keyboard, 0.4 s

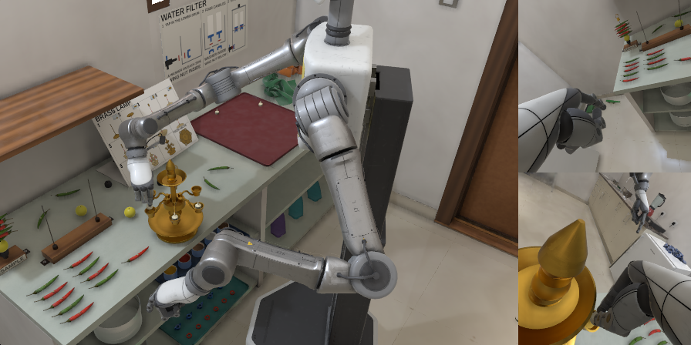R -329 1014 1191, 0 100 1, 26 1 -97, 0, tips 17 40 135, 18 55 135, 7 47 73, -11 44 65. L -177 986 733, 0 100 0, 100 0 -3, 0, tips 27 -85 102, 31 -119 131, 6 -43 70, -11 -41 64. Base. Camera 1189, 1 60 80, 100 -2 0

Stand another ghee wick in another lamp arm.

R> d1 f11 s1 l1
